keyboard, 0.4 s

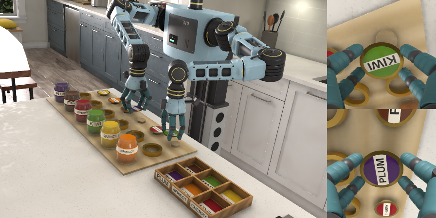R -69 511 1234, 0 100 0, 78 0 62, 48, tips 19 -32 131, 19 32 131, -19 32 131, -19 -32 131. L 74 517 1048, 0 100 0, 28 0 -96, 46, tips 19 31 131, 19 -31 131, -19 -32 131, -19 33 131. Base. Camera 576, 3 38 92, 100 -9 0

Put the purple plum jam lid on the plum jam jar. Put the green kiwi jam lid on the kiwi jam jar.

R> a101 r38 w41 q33 x2 L> a83 r41 w16 x2
